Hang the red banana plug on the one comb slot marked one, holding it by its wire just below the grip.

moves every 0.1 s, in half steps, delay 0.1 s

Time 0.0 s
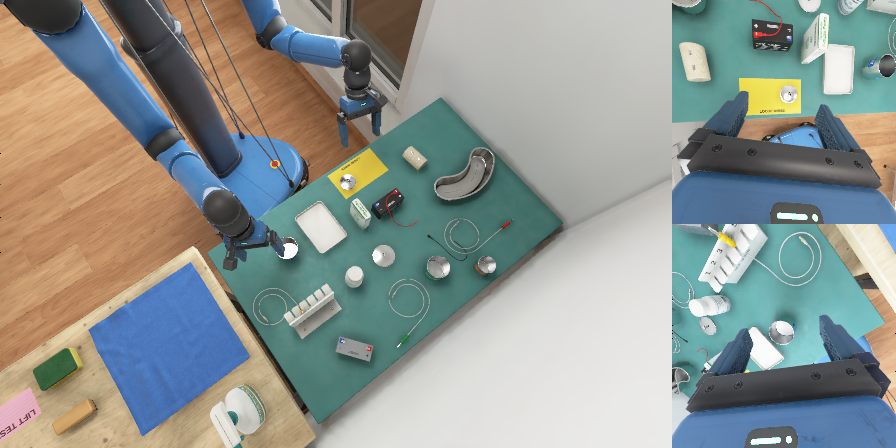C572 R455737306521596481402520492094e392710373 L520736392510588453411487456094e455713466

hold
B501501497
B503505490
B505511480
B508516470
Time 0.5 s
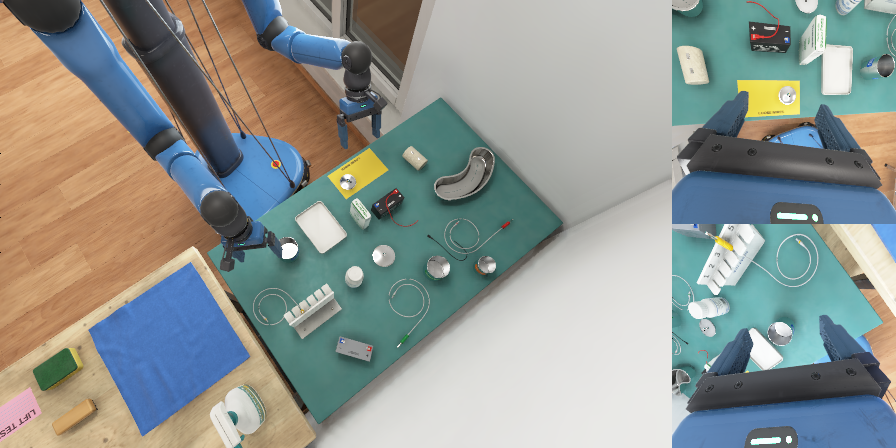C572 R453737306521596480402520494094e392710373 L520736390509588453410487458094e456713466

B511520461
B513525452
B515529444
B517531437
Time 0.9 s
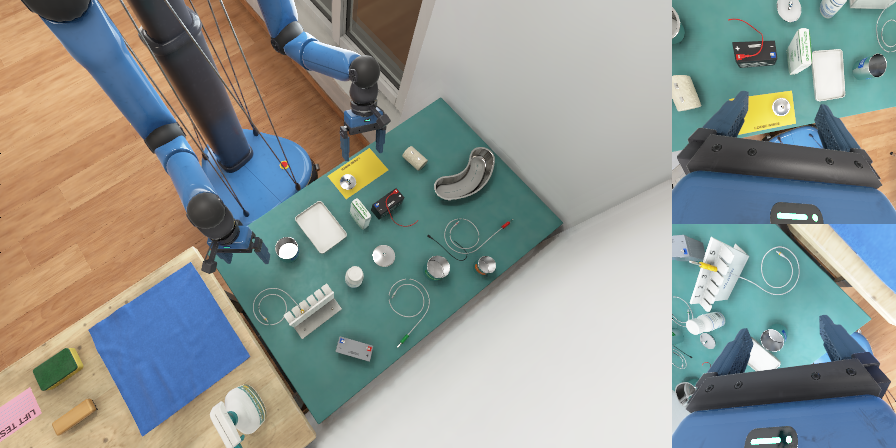C572 R444737303518596477402520507094e392710377 L521736378503588452406487470094e467713462

B519534432
B521536427
B522538424
B522539422
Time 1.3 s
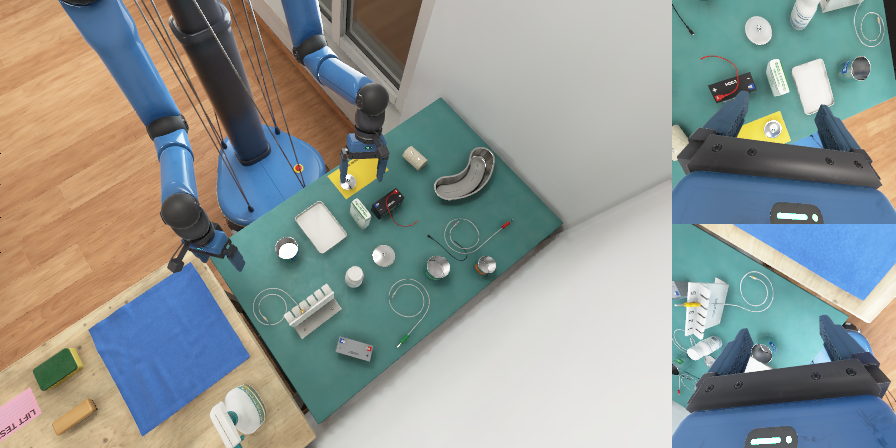C572 R427737301513596474406520528094e393710384 L519736357493588452401487491094e483713451

B522539422
B522539423
R498500499 B521538425
B520536428
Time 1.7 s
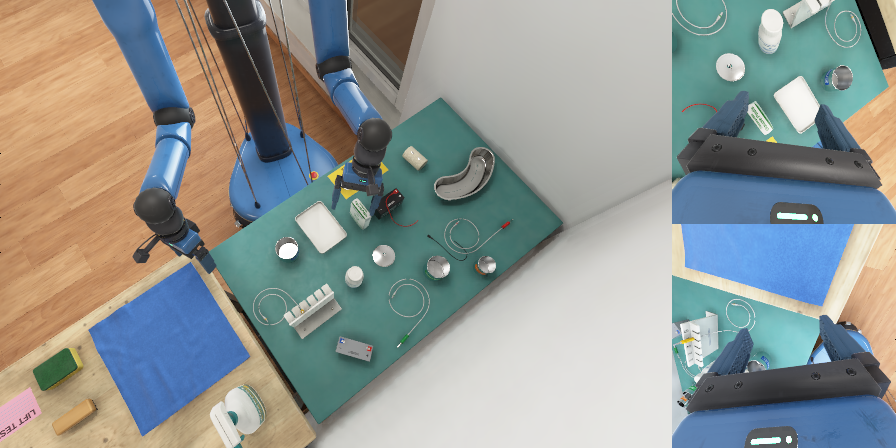C572 R409737303506596472416520550094e395710392 L512736335481588455402487515094e500712436

B519533433
B517531439
B515527446
B513523453
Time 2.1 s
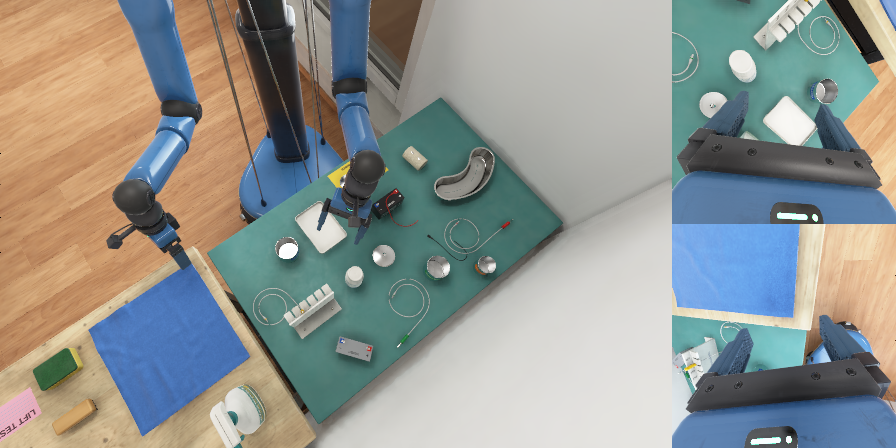C572 R395737307501596471427520565094e399710398 L502736319473588460407486534094e510712419

L498498502 B510519462
B507515472
B504509482
B502504492
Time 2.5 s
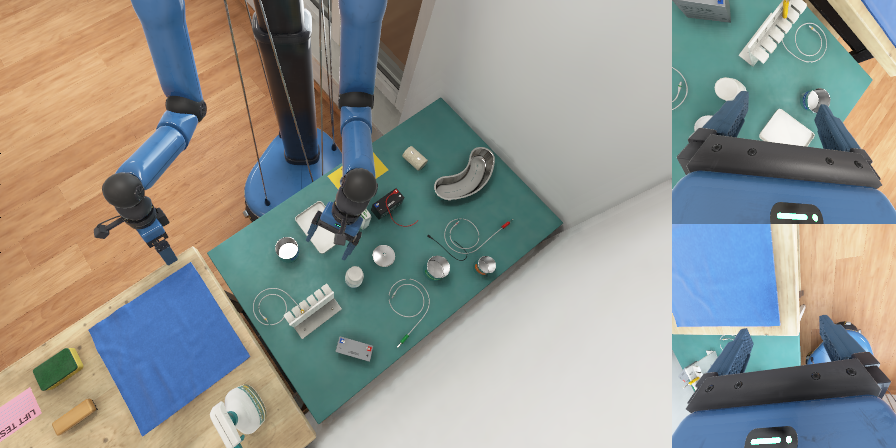C572 R388737311498596471435520573094e402710401 L495736311469588463411486544094e515712408

hold
hold
hold
hold
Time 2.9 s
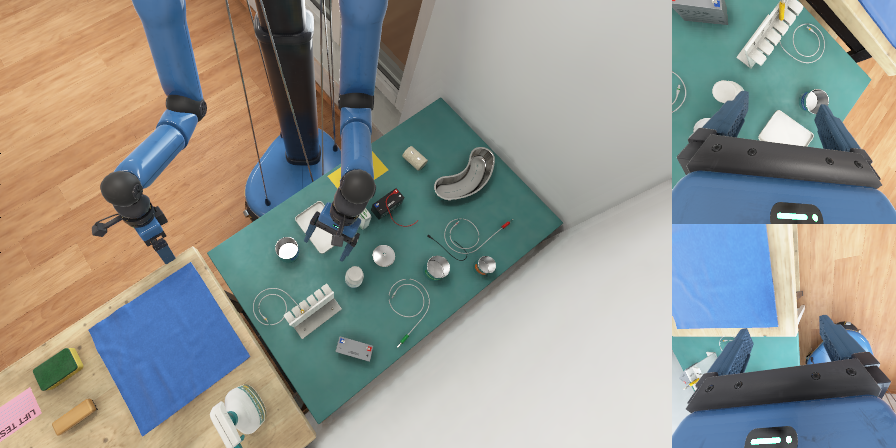C572 R387737311497596471435520573094e402710401 L494736311468588464411487544094e515713407

hold
R496500502500502500500 L523498503497508494496
R489500507502502500500 L545494507495516489491
R483500510504504500500 L561492509492522485500
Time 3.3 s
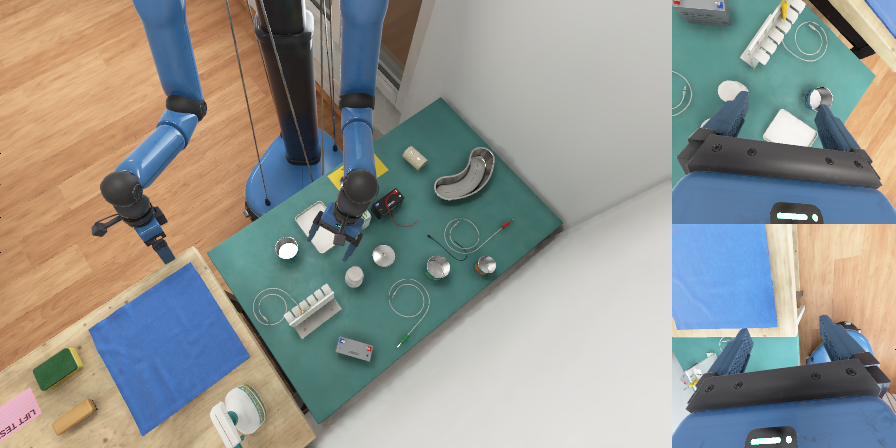C572 R386737312497596471436520574094e402710401 L498736311470588464413490548094e515713407

R483500510 L570492510490530483491
R481502510502504500500 L578492511490538479500
R479502512504506500500 L584490510487544475495
R479500512504508500500 L586490512485550474500
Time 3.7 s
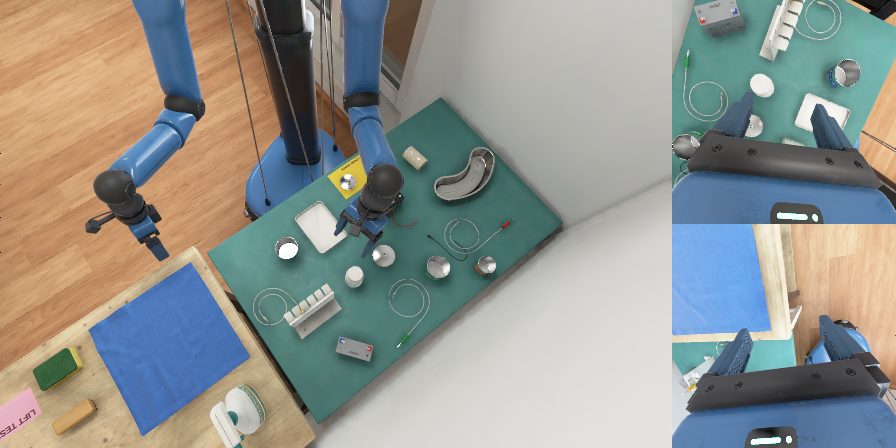C572 R382737314497596474438519576094e401710401 L514734313473589464428506569076e519713408

R480500514504506500500 L584490512485556472496
R476502517504506500500 L586488512482562470500
R476502515504506498500 L588488512482566468496
R478502515504506498500 L588490512482568468500
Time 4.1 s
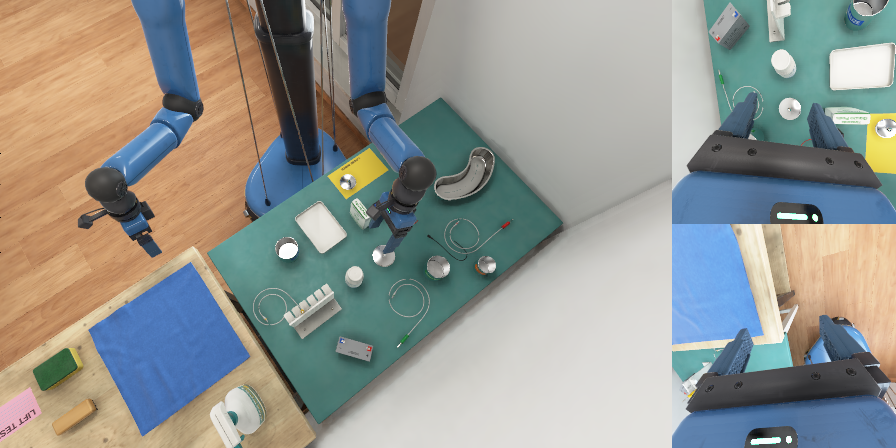C572 R377738317496597477442517580094e400710402 L533732316477590463468528590068e523712407

R476500517504506500500 L588490512482570468495
R478500517506506499500 L590490514480574466500
R478500517504508500500 L590488514480576466496
R480502516504508500500 L590488512482576466500
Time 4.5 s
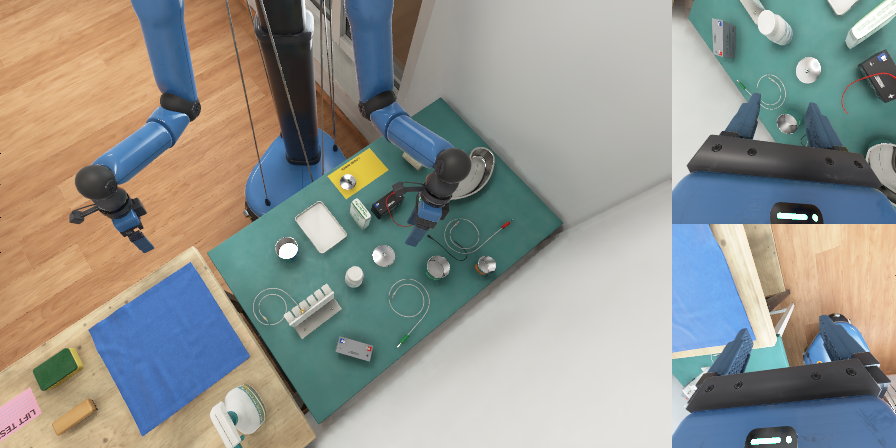C572 R372738320496598480446515583094e398710402 L553729319479590462528542586059e529711405

R482502516504506500500 L592488511484576464496
R482500514504504500500 L592490513484576466500
R484500514504504498500 L590490514484576466495
R485500512504504498500 L590490512486576467500
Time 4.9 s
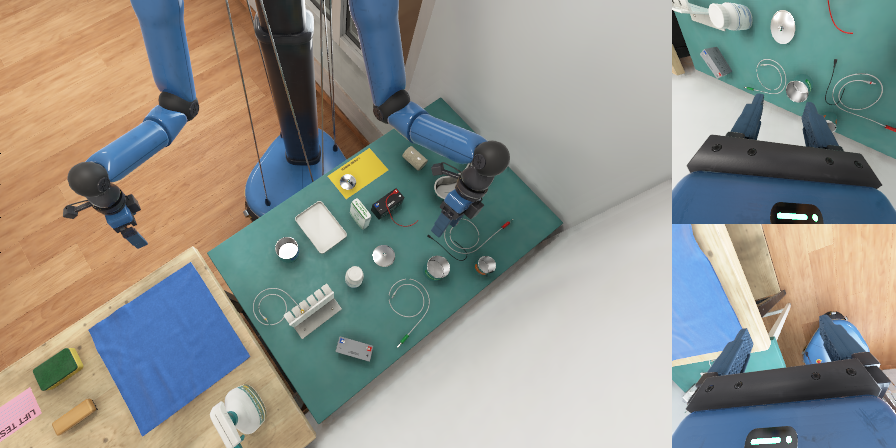C572 R368738324496599483450513586094e397710403 L574727322480591463579537549050e538708401

R485500512502504500500 L590490512488576467496
R491500509502504500500 L590490512488574469500
R495500505 L588490512491572471495
L588492512495568474500
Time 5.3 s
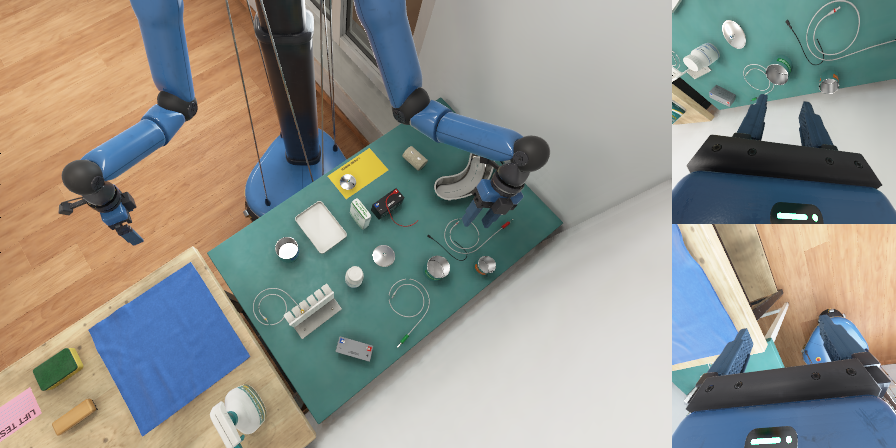C572 R365738326497599485453511587094e396710403 L594725325481592465598518493041e550702397

L588492512497564476496
L584492514501560478500
R500500502 L582490517504554481496
L577488517508548485500
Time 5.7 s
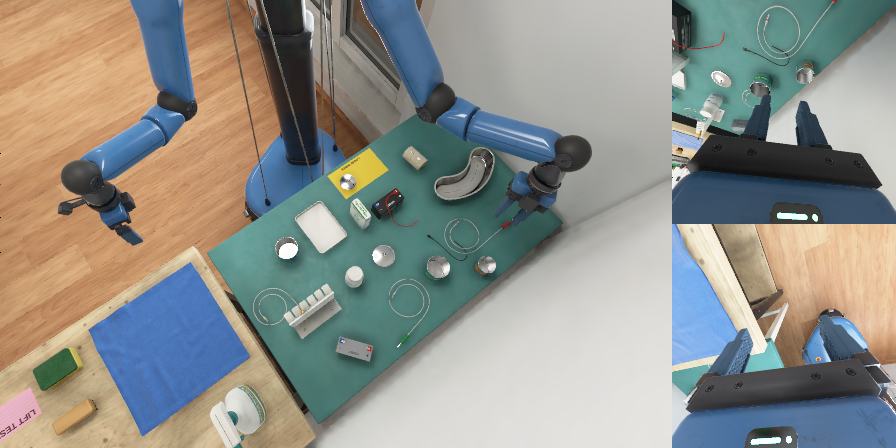C572 R365738326497599485453511587094e396710403 L613723328482595474585502448033e562693392

L571488518510540485495
L560490515509532487500
L548490515509524491500
L527494509505512495500
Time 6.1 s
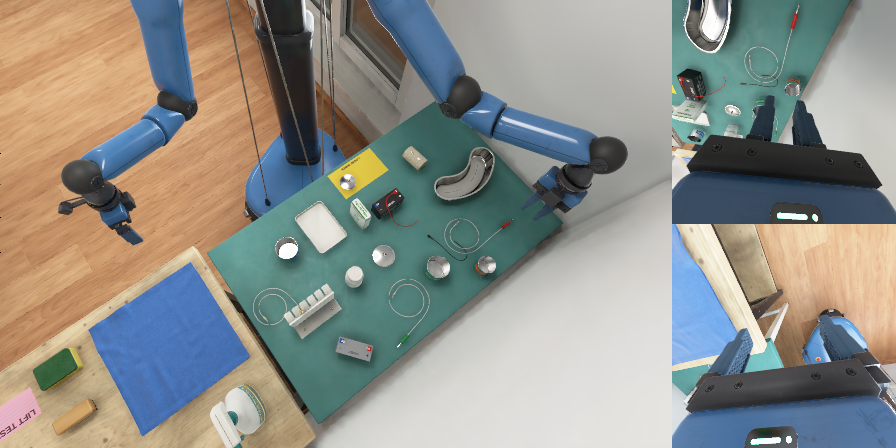C572 R365738326497599485453511587094e396710403 L628721332484598486567500426028e573681388

hold
hold
hold
hold
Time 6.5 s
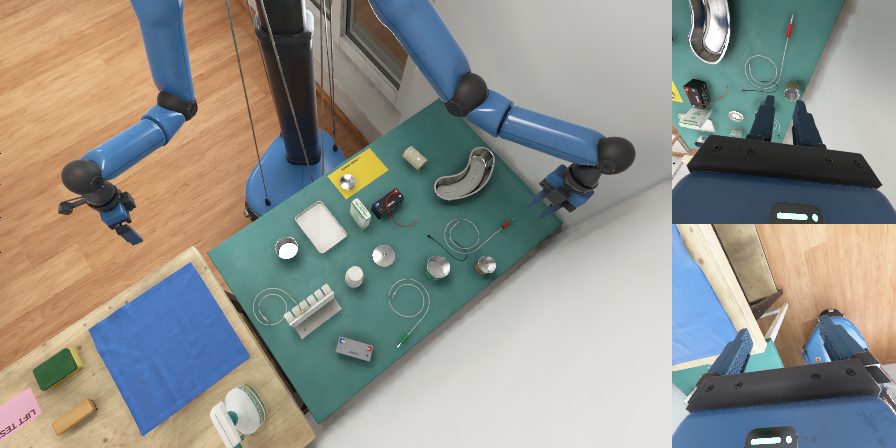C572 R365738326497599485453511587094e396710403 L630721333485598488564500423028e575678387

hold
L500498498
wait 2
L498500500
hold
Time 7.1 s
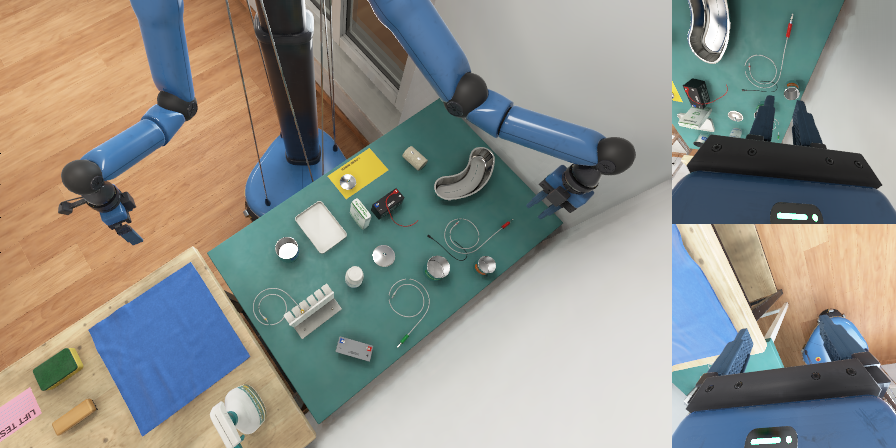C572 R365738326497599485453511587094e396710403 L630721332485598488564500424028e575678386

hold
R500506500e500506500 L500506500e500506500
R500516500e500518500 L500516500e500518500
R500528500e500530500 L500528500e500530500
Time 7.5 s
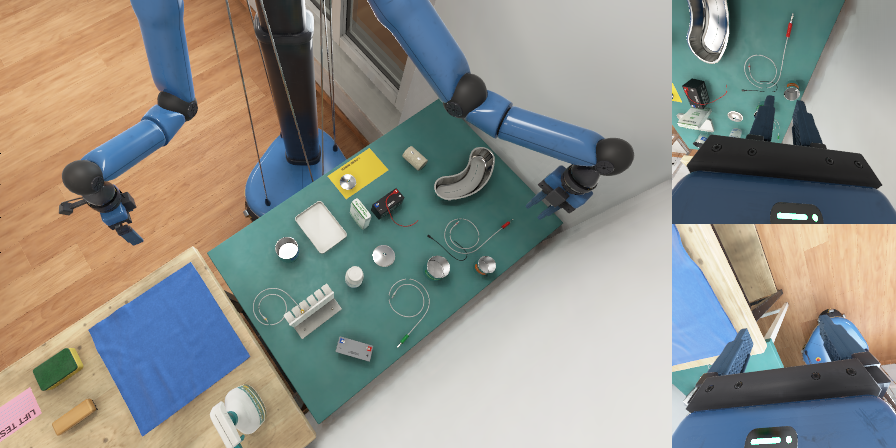C572 R365740326497599485453511587094e396711403 L629722332485598488565500424028e575678386

R500538500e500538500 L500538500e500538500
R500548500e500542502 L500548500e498542500
R500550500e502542504 L500550502e498544500
R500544500e500540502 L500544502e500542500
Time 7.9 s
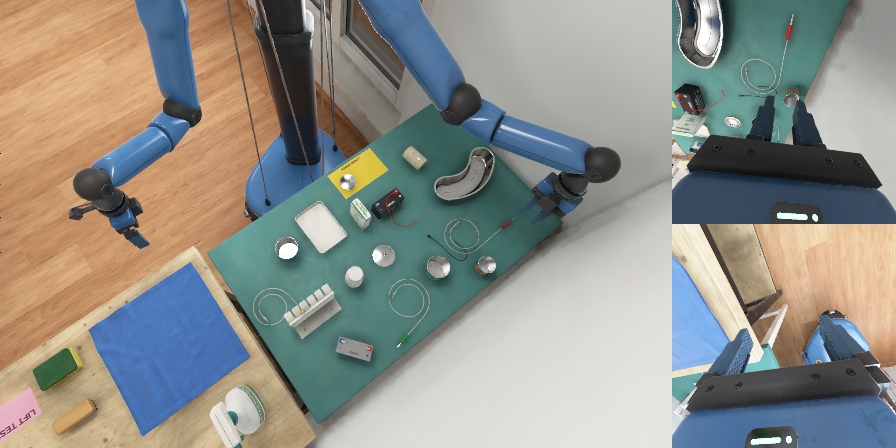C572 R365749326497599485453511587094e396718403 L629732332485598488564500424028e575686386

R500538500e500540500 L500538500e500540500
R500538500e500540500 L500538500e500540500
R500540500e500540500 L500540500e500540500
R500540502e500540502 L500540500e500540500
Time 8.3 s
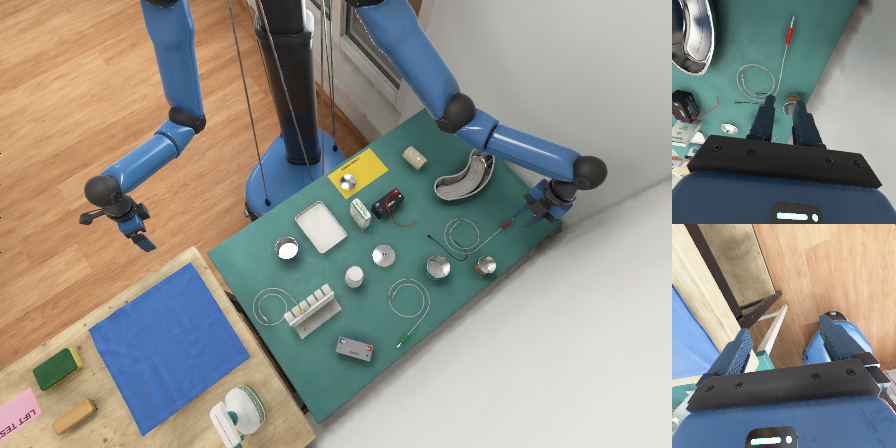C572 R365758326497599485453511587094e396728403 L630741332485598488565500424028e575696387

R500540502e500540502 L500540500e500540500
R498540500e500540500 L500538500e500540500
R498538500e500540500 L500538500e500540500
R500536500e500540500 L500536500e500540500
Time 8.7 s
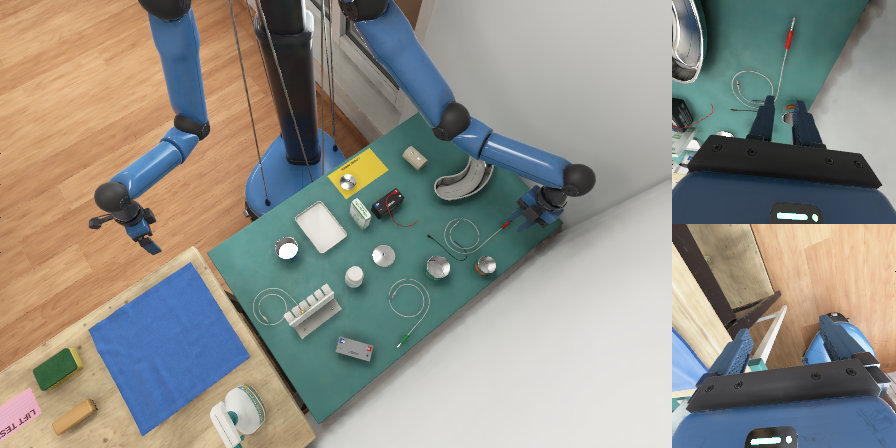C572 R365768326497599485453511587094e396737403 L630750332485598488565500424028e575704387

R500540500e500540500 L500538500e500542500
R500540500e500542500 L500540500e500542500
R500538500e500542500 L500540502e500542500
R500534500e500540498 L500534502e500540500
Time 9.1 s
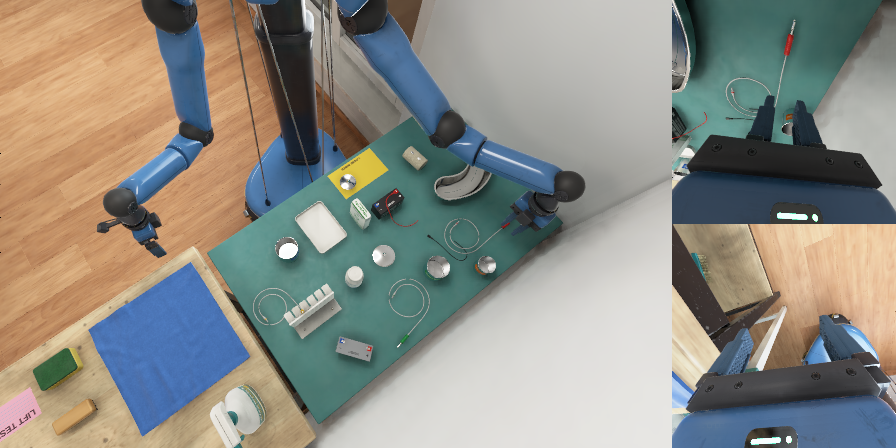C572 R365776326497599485453511587094e396746403 L630759332485598488564500424028e575714387

R500524500e500536496 L500524500e500534498
R500512500e500520498 L500512500e500520498
hold
hold
